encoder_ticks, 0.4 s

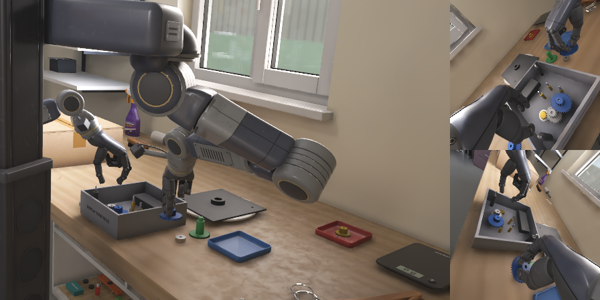R joints 81 64 -128 136 19 -59 46, 313 -137 89, 0 0 -100, 88 47 0, 8, tips 15 33 124, 23 51 124, 6 61 125, -10 41 56, -22 42 51. L joints 60 39 -87 116 46 -75 -6, 400 83 105, 0 0 -100, -63 78 0, 32, tips 15 -23 124, 23 -70 126, 6 -70 126, -10 -40 66, -21 -39 60. Torso joints 551. Base. Camera -739 -601 523, 93 29 -23, 32 -94 9
2965,2775,597,3599,2270,1382,2574,8,15,33,124,23,51,124,6,61,125,-10,41,56,-22,42,51,2735,2489,1058,3371,2577,1191,1979,32,15,-23,124,23,-70,126,6,-70,126,-10,-40,66,-21,-39,60,551,0,0,2048

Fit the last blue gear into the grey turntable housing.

2633,2608,808,3534,2255,1130,2637,0,16,46,120,22,46,123,6,53,121,-11,43,55,-21,41,51,2740,2556,1137,3193,2739,1243,1763,32,15,-23,124,23,-70,126,6,-70,126,-10,-40,66,-21,-39,60,552,0,0,2048
